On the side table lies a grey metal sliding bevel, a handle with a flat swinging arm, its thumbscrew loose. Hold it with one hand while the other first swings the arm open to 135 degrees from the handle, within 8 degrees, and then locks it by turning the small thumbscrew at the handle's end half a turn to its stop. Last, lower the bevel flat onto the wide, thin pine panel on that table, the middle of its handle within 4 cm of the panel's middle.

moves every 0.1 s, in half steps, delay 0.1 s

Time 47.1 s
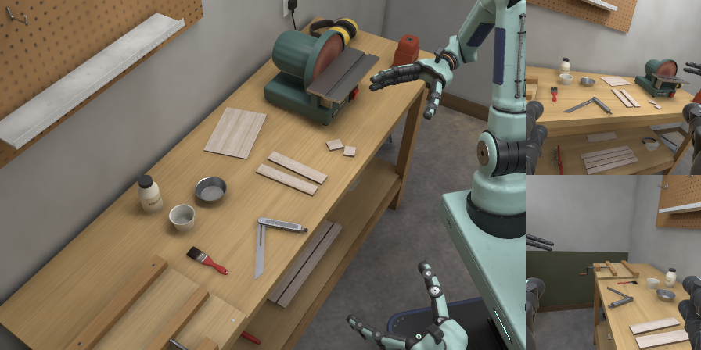C549 R588738526425507434434500575152t500408677i515590678m485590678e642658526 L558745378453518586580468551153t500592677i515409678m485409678e645662325

hold
R494502498501498496500t500504500i500497500m500497500 Lt500496500i500504500m500504500
R487506495504496491500t500507500i500493500m500493500 Lt500493500i500508500m500508500
R475510492507492483500t500510500i500490500m500490500 Lt500490500i500510500m500510500
R465514490512488477500t500510500i500490500m500490500 Lt500490500i500510500m500510500
R456518487514486471500t500509499i500490499m500490499 Lt500491500i500510500m500510500
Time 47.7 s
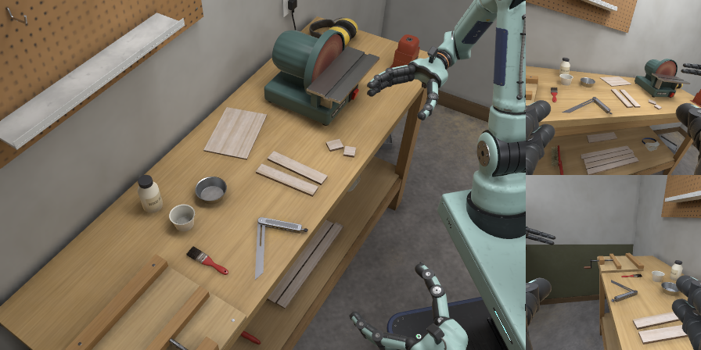C549 R584740525429516431430503572141t500417677i515581679m485581679e642657524 L558745378453518586580469551141t500583677i515419678m485419678e645662325

R452520485517486468500t500507499i500490499m500490499 Lt500493500i500510500m500510500
R448520484517488468500t500506500i500490500m500490500 Lt500494500i500510500m500510500
R447520483517492468500t500506500i500490500m500490500 Lt500494500i500511500m500511500
R445522480519494469500t500507500i500489500m500489500 Lt500493500i500511500m500511500
R444524478522494468500t500508500i500489500m500489500 Lt500493500i500511500m500511500
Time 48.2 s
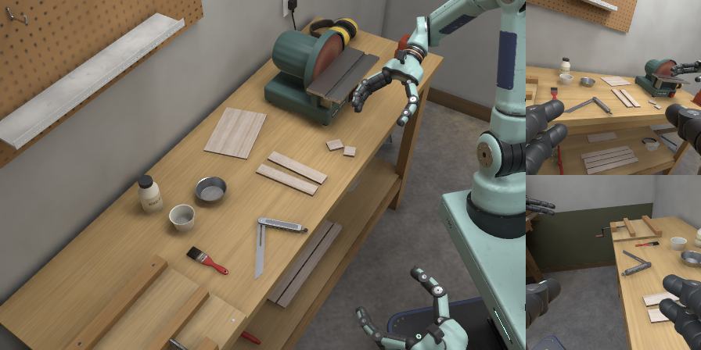C549 R573746521445541427425513565116t500428677i515567678m485567678e641654517 L558745378453518586580468551116t500572677i515434678m485434678e645662325

R441524476522494468500t500508500i500489500m500489500 Lt500492500i500511500m500511500
R439526475522498468500t500508500i500489500m500489500 Lt500492500i500511500m500511500
R438528473523502470500t500508500i500488500m500488500 Lt500491500i500511500m500511500
R437528468523504470500t500509500i500488500m500488500 Lt500491500i500511500m500511500
R438526466523508475500t500509500i500488500m500488500 Lt500491500i500512500m500512500
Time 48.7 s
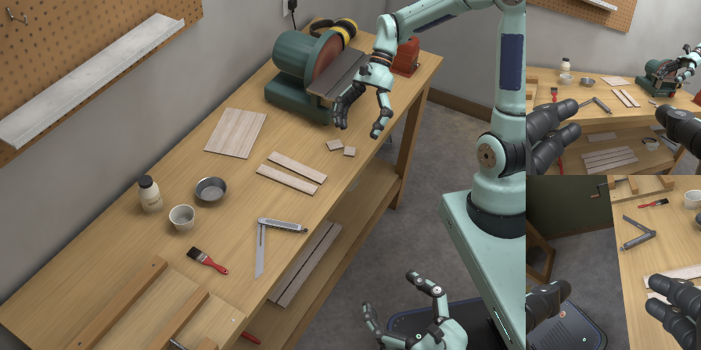C549 R556754514465570437428523565084t500441677i515548678m485548678e639654516 L558745378453518586580469551084t500559677i515452678m485452678e645662325

R441526470522512479500t500509500i500488500m500488500 Lt500491500i500512500m500512500
R445524469520514482500t500509500i500489500m500489500 Lt500491500i500512500m500512500
R450524469517518483500t500510500i500489500m500489500 Lt500490500i500512500m500512500
R452522470516520487500t500511500i500495500m500495500 Lt500489500i500512500m500512500
R454522471515520489500t500511500i500496500m500496500 Lt500489500i500511500m500511500
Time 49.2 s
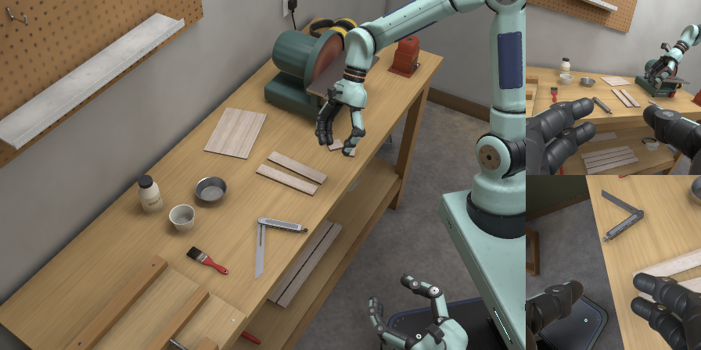C549 R542761507474584452439524576055t500454677i515532678m485532678e634656521 L558745378453518586580469551055t500546677i515468678m485468678e645662325

R456520469515522491500t500511500 Lt500489500i500506500m500506500
R458520470514526493500t500501500 Lt500489499i500505499m500505499
R459520468513526494500t500508498i500492498m500492498 Lt500489500
R461520467510528496500t500503500i500499500m500499500 Lt500489500i500502500m500502500
R463520468509528495500t500505500 Lt500495498i500505499m500505499
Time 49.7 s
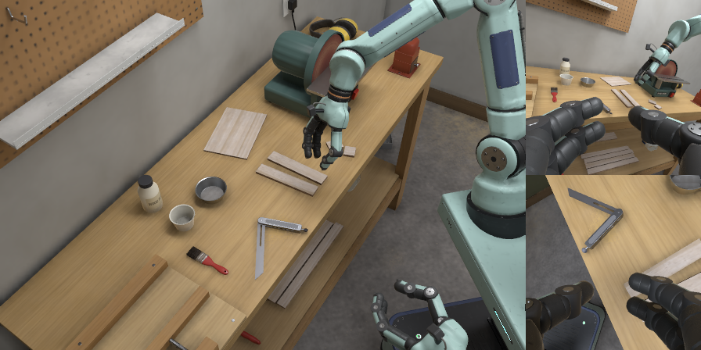C549 R529767499473592470460517590034t500468676i515525677m485525677e626660525 L558745378453518586580469551025t500527677i515480678m485480678e645662325

R463522468509530495500t500503500i500499500m500499500 Lt500499499i500501500m500501500
R461522467509530495500t500501500i500502500m500502500 Lt500498500
R463524464507532494500 Lt500492498i500504498m500504498
R464526462505534493500 Lt500501500i500499500m500499500
R460530460505536493500 Lt500500501
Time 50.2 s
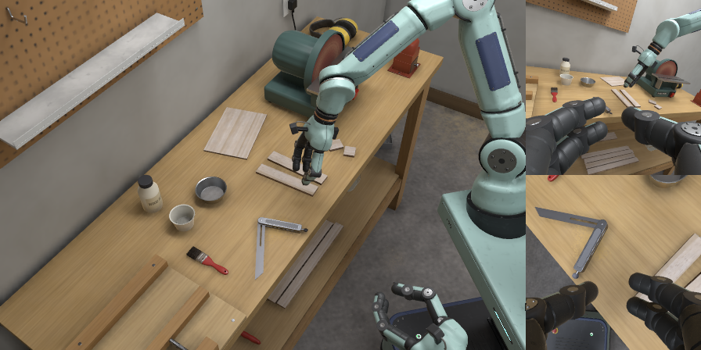C549 R519774490472595484486513598034t500471676i515527678m485527678e614664525 L558745378453518586580469551014t500519675i515483677m485483677e645662325

R457534457506536490500
R457538452506536485500
R454544449506532481500
R452548448506526479500
R453550451509520473500
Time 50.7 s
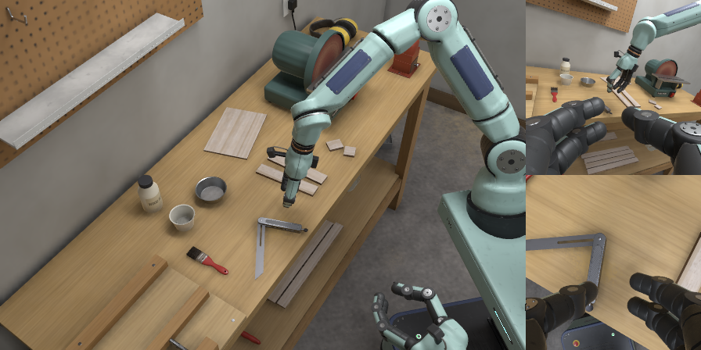C549 R508784478482598496518507598034t500471676i515528678m485528678e593673518 L558745378453518586580469551018t500521677i515481677m485481677e646662325

R461546458509512473500
R472536467508504480500
R484522481505500487500
R493508491502500494500
hold
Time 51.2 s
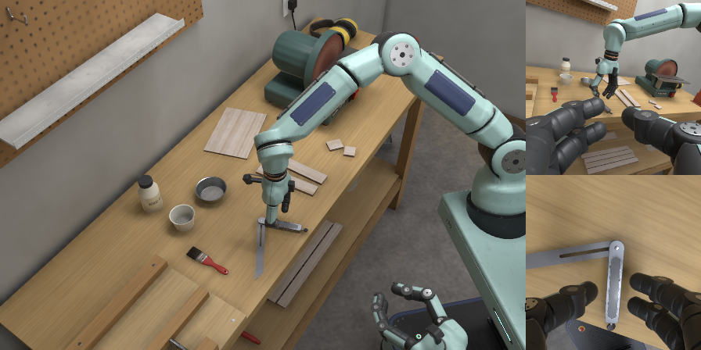C549 R500793470501600503525497597034t500471676i515528678m485528678e572687505 L558745378453518586580468551018t500521677i515481677m485481677e646662325

hold
R506510502 L499498504496498494500
R509522504 L495498507493496486500
R509534506 L493496512489492478500
R507540505t500501500i500499500m500499500 L490496515487490473500
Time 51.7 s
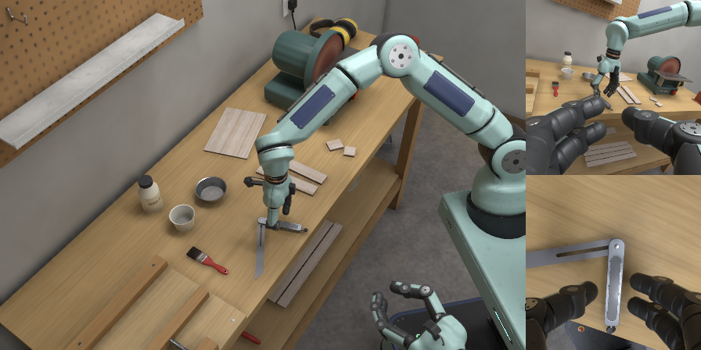C549 R501796470501600503526497597034t500471676i515528678m485528678e571688505 L557745379453524585577465553018t500521677i515481677m485481677e647661327

R506536502t500504500i500496500m500496500 L487498521485488468500
R502528501 L484502524484486465500
Rt500504500i500496500m500496500 L481504525485484468500
R500504500t500504500i500496500m500496500 L479506526487482469500
Ri500496500m500496500 L474508526487480469500
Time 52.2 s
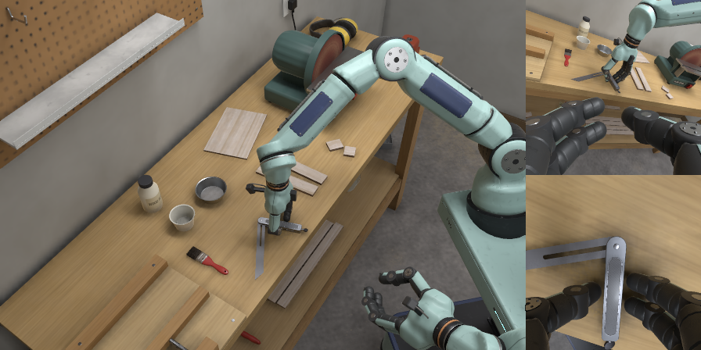C549 R502803470501600503526497597026t500475676i515524678m485524678e569691506 L553746385454548574558453567018t500521677i515481678m485481678e654657333

Rt500504500i500496500m500496500 L471510529488480471500
Rt500504500i500496500m500496500 L469516533490478472500
Rt500504500i500496500m500496500 L466518536491478475500
Rt500503499i500498499m500498499 L462522541493476475500
Rt500512495i500491497m500491497 L456528545494472476500
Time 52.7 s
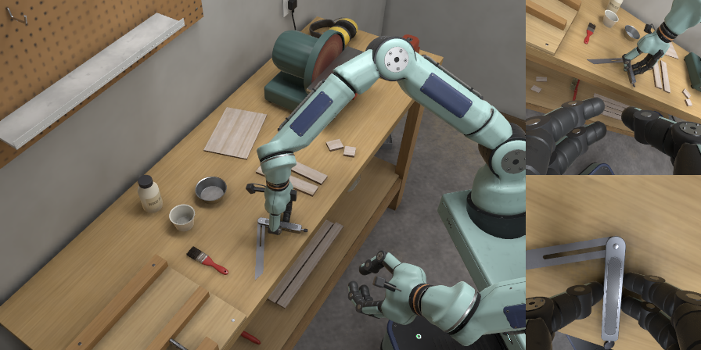C549 R502803470501600503526497597019t500478677i515519678m485519678e570691506 L545751393456567560532449580018t500521677i515481678m485481678e650656338

R501498503t500521491i500485494m500485494 L449536551498470478500
R501484503t500524489i500482493m500482493 L443544555500468478500
R500466500t500524489i500481492m500481492 L437550559504466480500
R501448498500502500500 L433556564509466482500
R506438496500506500500 L433562566512466486500
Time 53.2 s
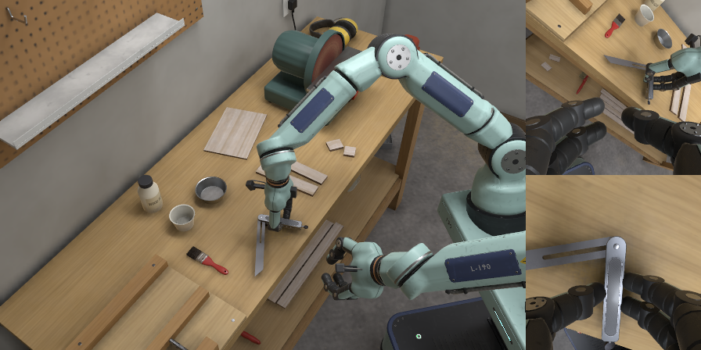C549 R502799471501600503526497597016t500480676i515518677m485518677e571689506 L530762407456576548498446584018t500521677i515481678m485481678e633657349

R514434493500514500500 L433566564516466487500
R518440492500518500500 L435566564520468489500
R516454493500516500500 L436566563524472488500
R510470496501512498500 L437566561526474489500
R505486498 L443564557529476488500
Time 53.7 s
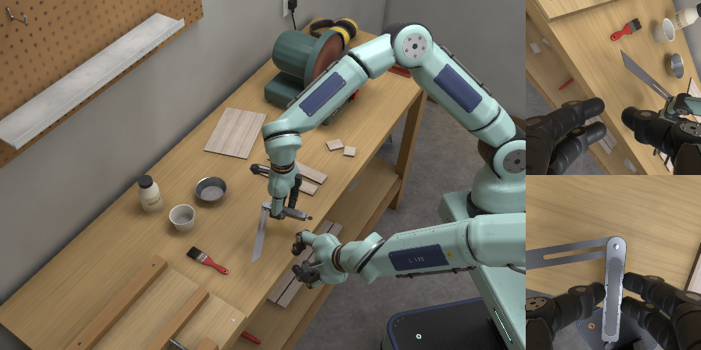C549 R506784469501600503537497593016t500480676i515518677m485518677e577681505 L513779424452574548470435570018t500521677i515481678m485481678e609669360

R500494500500502500500 L453554548529482488500
R500498500 L467538534523488490500
L481522520516492493500
L493508508
hold
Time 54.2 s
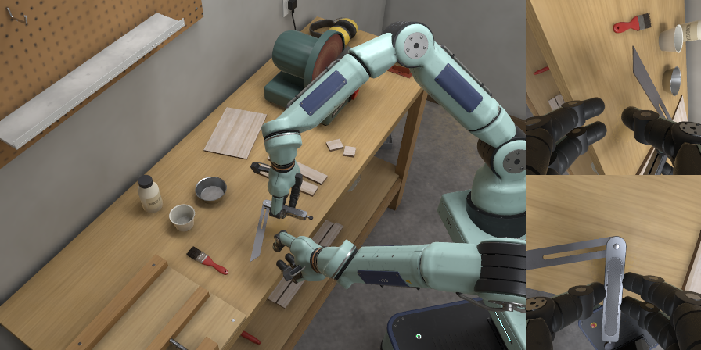C549 R506784469501600503539496592016t500480676i515518677m485518677e578680504 L504790434452569555456428553018t500521677i515481678m485481678e593685356

L501500498502500501500
hold
hold
L485504505503500497500
L470506511508500497500
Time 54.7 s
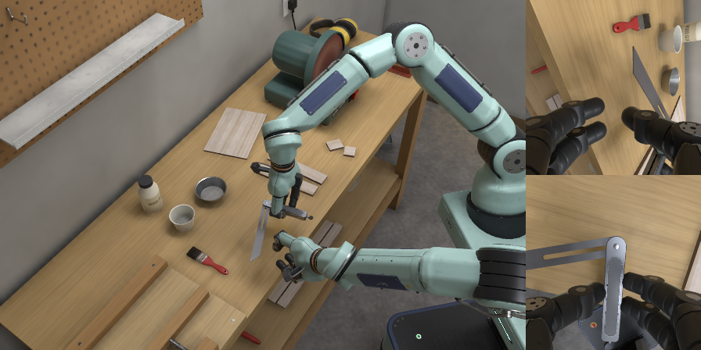C549 R506784469501600503539496592016t500480676i515518677m485518677e578680504 L503790435452568556456427551018t500521677i515481678m485481678e592686354

L452506513509496499500
L441506508509492504500
L435502513508490507500
L433502516508488507500
L436502526508486507500
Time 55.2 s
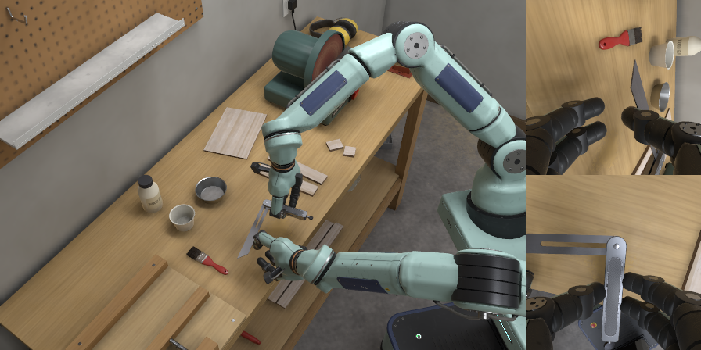C549 R506783469501600503539496592015t500480676i515518677m485518677e578680504 L491792438449564558454423544018t500521677i515481678m485481678e586694358

L439502529507486509500
L442500537507486509500
L444500542507486509500
L453498546507488509500
L461498543507490509500
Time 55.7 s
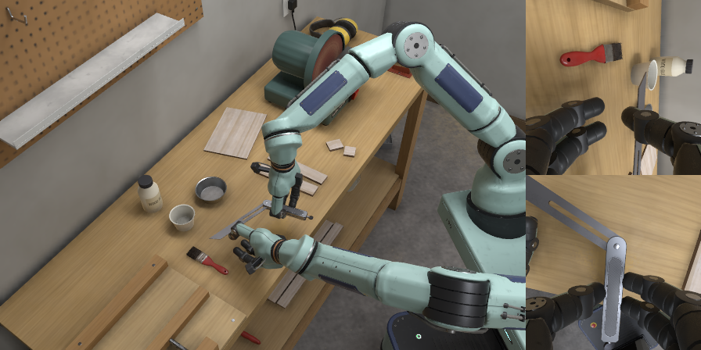C549 R506784469501600503539496592015t500480676i515518677m485518677e578680504 L473792448438556555455417533018t500521677i515481678m485481678e577709359

L471498536506490507500
L481498527505492504500
L496498511506492502500
L511496494507488499500
L525492476512480496500
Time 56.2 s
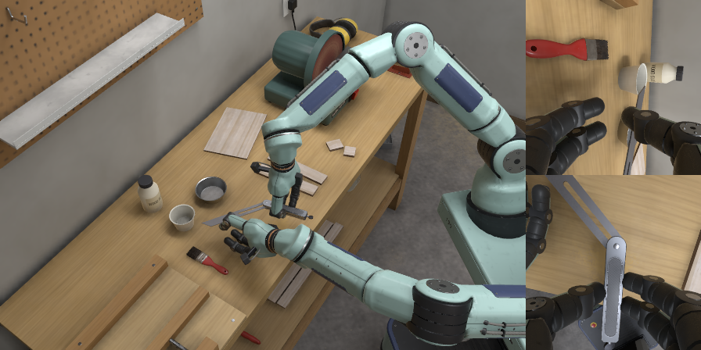C549 R506784469501600503539496592015t500480676i515518677m485518677e578680504 L468792454431551552455414525018t500521677i515481678m485481678e573723359

L539488466515474495500
L558490459517472496500
L573490454515472500500
L586496457511476504500
L598500466507482509500
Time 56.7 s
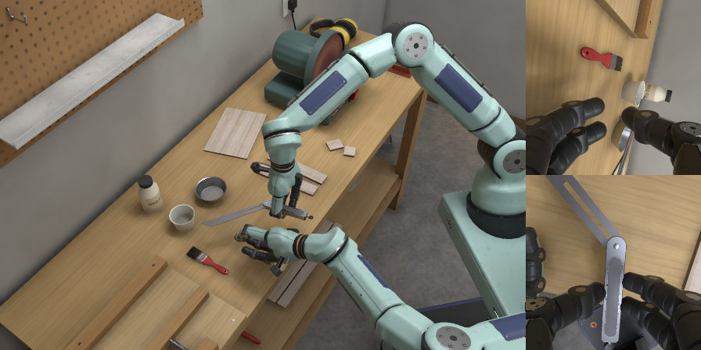C549 R506784469502600503539496592015t500480676i515518677m485518677e578680504 L482789443422547541450414503018t500521677i515481678m485481678e575731341

L606506478503488514500
L609508492501494518500
L608508509503498520500
L606508525504500523500
L601504543506500522500
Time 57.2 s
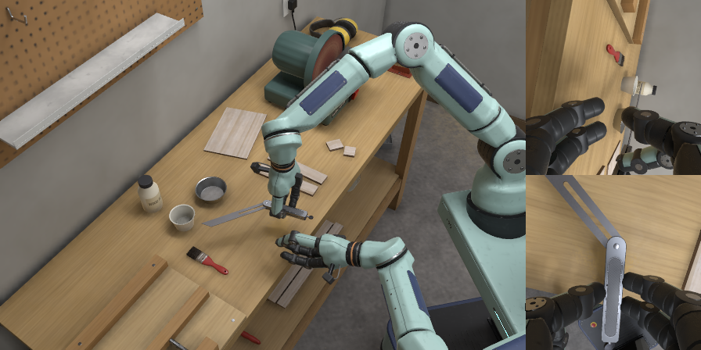C549 R506784469502600503539496592015t500480676i515518677m485518677e578680504 L509789440413533536463407496018t500521677i515481678m485481678e578743329

L593498557511498520500
L583494568517494517500
L569492571518492514500
L549492561516492509500
L532494543513494505500
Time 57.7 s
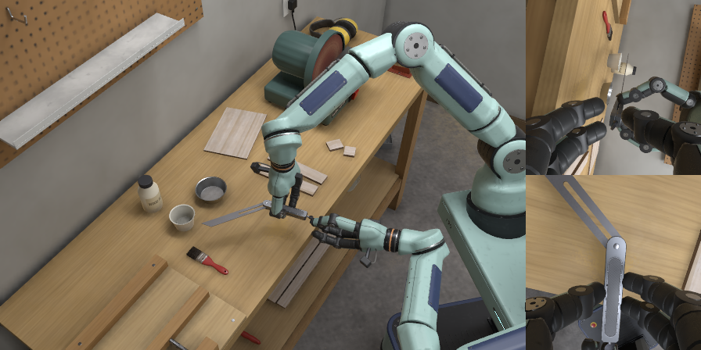C549 R506784469501600503539496592015t500480676i515518677m485518677e578680504 L529787454408515536478404484018t500521677i515481678m485481678e575767342

L517498522
hold
L501500503
L499500502500500500500
hold
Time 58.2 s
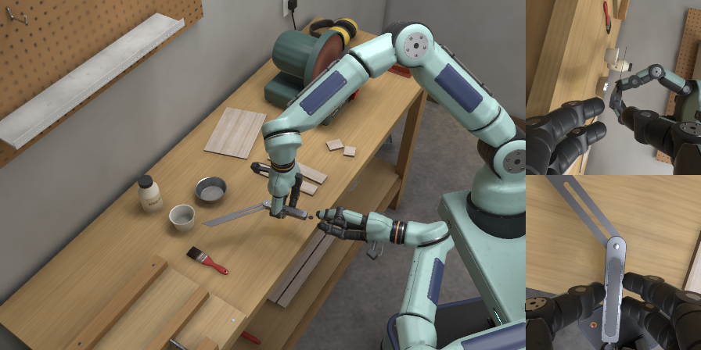C549 R506784469501600503539496592015t500480676i515518677m485518677e578680504 L533786459407511534480405478018t500521677i515481678m485481678e575776350

L495500502
L487498506496500499500
L479496509
L475498509497500497500
L477500508
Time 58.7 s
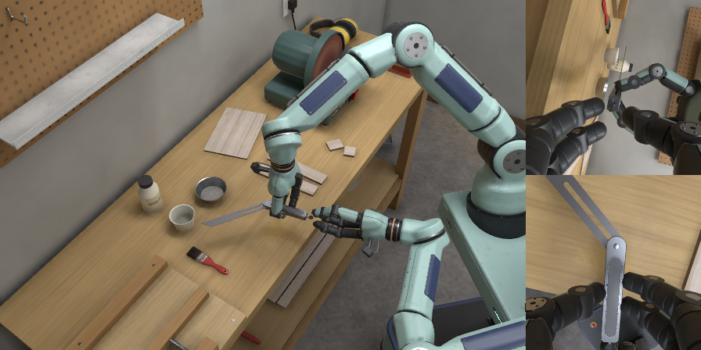C549 R506784469501600503539496592015t500480676i515518677m485518677e578680504 L529786461407512533480404479018t500521677i515481678m485481678e574774351

L482500508
L489500506
hold
hold
Lt500498500i500500501m500500501
Lt500495500i500504501m500504501
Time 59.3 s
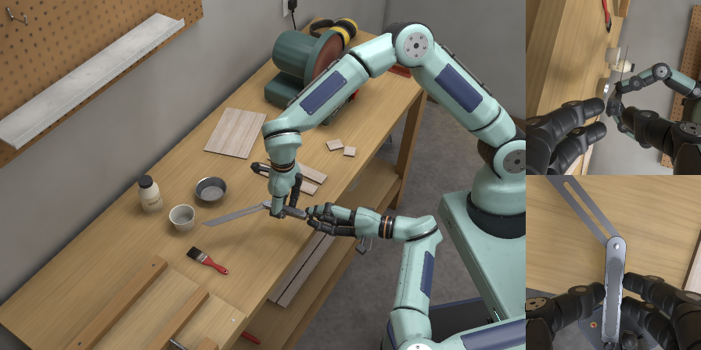C549 R506784469501600503539496592015t500480676i515518677m485518677e578680504 L526786462407514533479404480018t500521677i515481678m485481678e573772352

Lt500495500
Lt500495500i500506500m500506500
Lt500495500i500506500m500506500
Lt500495500i500506500m500506500
Lt500495500i500506500m500506500
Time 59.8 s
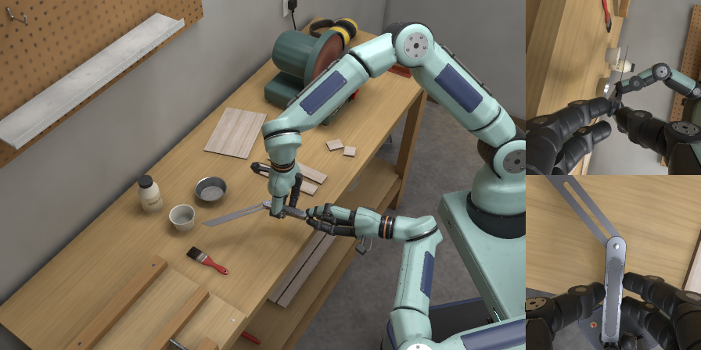C549 R506784469501600503539496592015t500480676i515518677m485518677e578680504 L526786462407514533479404480003t500513677i515487679m485487679e573772352

Lt500497499i500503499m500503499
Lt500489495i500509496m500509496
Lt500481490i500516492m500515493
Lt500477487i500520490m500518491
Lt500479488i500520490
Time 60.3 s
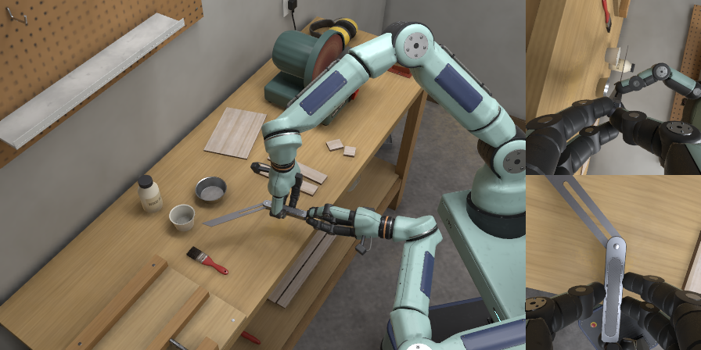C549 R506784469502600503539496592015t500480676i515518677m485518677e578680504 L526786462407514533479404479000t500507675i515491678m485496676e573772352

Li500520490
hold
L500500500495500502500e497488503
L502502501487502506500
L502502501477502510500
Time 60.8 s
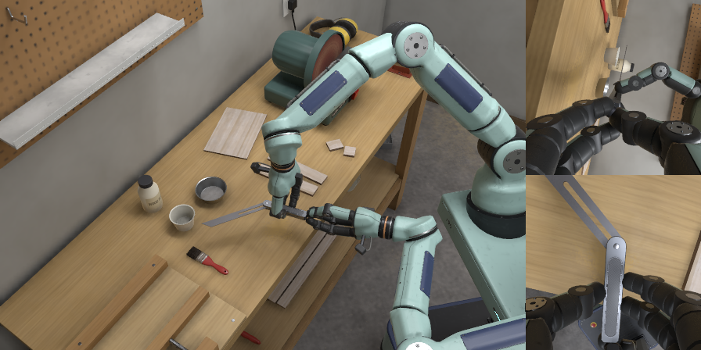C549 R506784469501600503539496592015t500480676i515518677m485518677e578680504 L526786462407513533480404482000t500507675i515492678m485497676e573771352

L502504501466500514500
L502502501457500517500
L504504501449502520500
L504504501444502523500i500520490e488444530
L502506501441502524500
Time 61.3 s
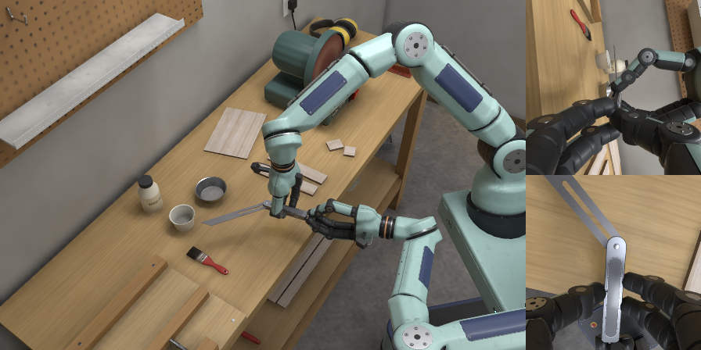C549 R506784469502600503539496592015t500480675i515518677m485518677e578680504 L526786463405511531493401513000t500507675i515492678m485498676e571762356

L502506501440500526500
L501506498441500524500
L501504498441500524500
L501504498443502524500e498452536
L501504498443502524500
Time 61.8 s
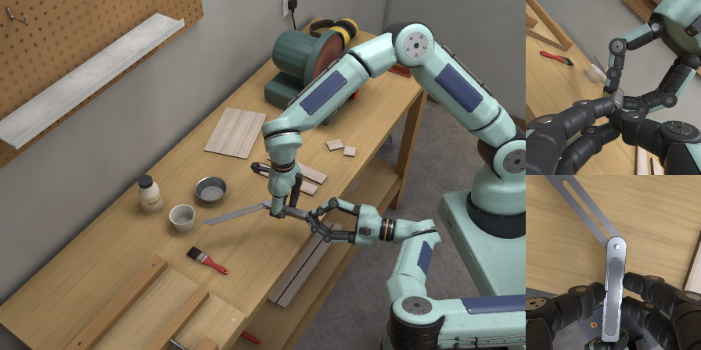C549 R506784469501600503539497592015t500481675i515518678m485518677e578680504 L526788462404503528517427566000t500506675i515492678m485497676e569749365

L501504498443500524500
Rt500522490i500480491 L500504496441500524500
L500504496441502524500e506450539
L500502496443502524500
L500502496443500524500
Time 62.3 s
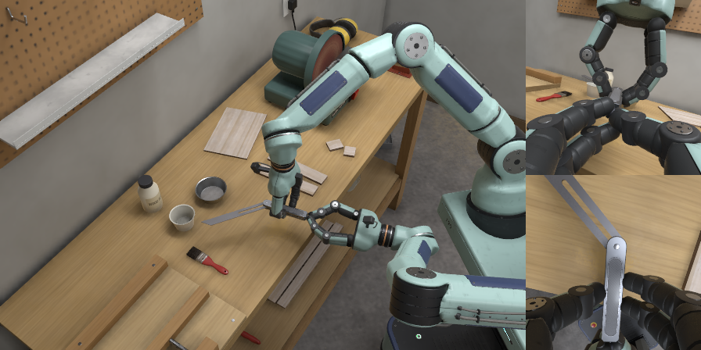C549 R506784469501600503539496592015t500480675i515518677m485518677e578680504 L526789462405496530530476592000t500506675i515492678m485497676e569737374

L500502496443500524500
L500500496443500524500
L500500496443502524500e514454540
L500500494443502524500
L500500494443500524500
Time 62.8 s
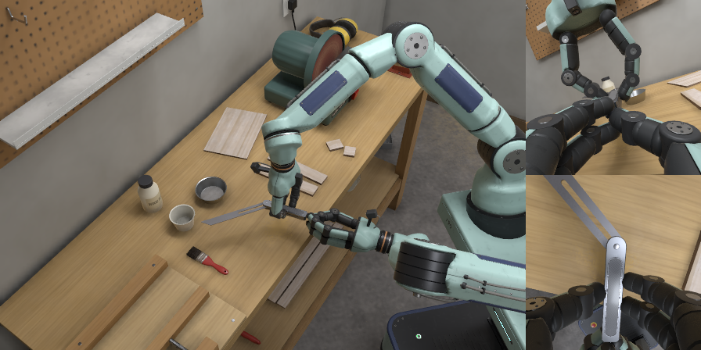C549 R506783469501600503539497592015t500480675i515518677m485518677e578680504 L525789461407491535530533589000t500506675i515492678m485497676e572725384

L498498495443500524500
L500498496441500524500e524454548
L500496496441500524500
L500498496444500523500t500481489i500521489
L500498496448500522500
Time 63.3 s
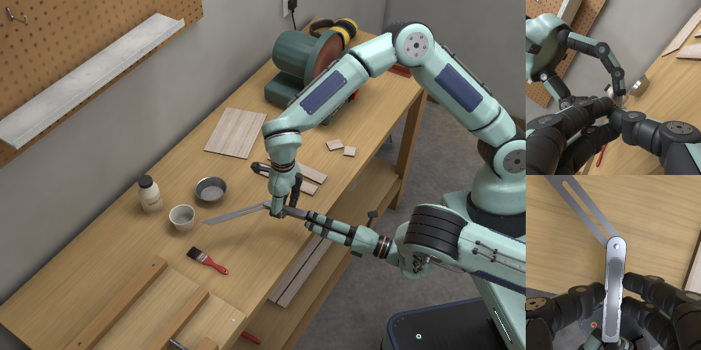C549 R506783469501600503539497592015t500481675i515518677m485518677e578680504 L525789460409491541518580558000t500506675i515492678m485498676e577714396

L500498496452502522500
L501496498456502519500e527472541
L501496498458500518500
L501496498461500517500
L501496498464500516500
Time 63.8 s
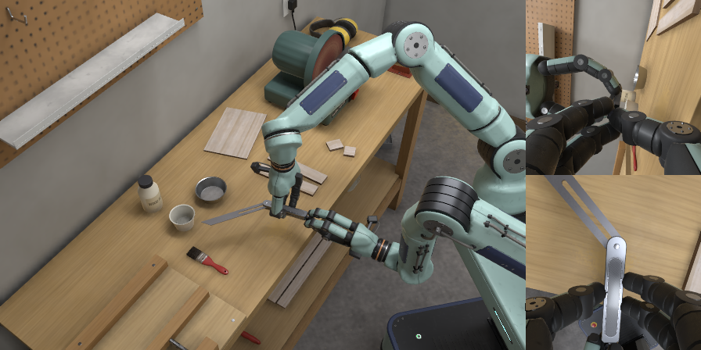C549 R506784469501600503539497592015t500481675i515518677m485518677e578680505 L525788459411492546502598520000t500507675i515491678m485498675e584707406

L501496498464500514500
L501498498467500513500
L501498498471500512500
L501498498477500510500
L501498498479500509500
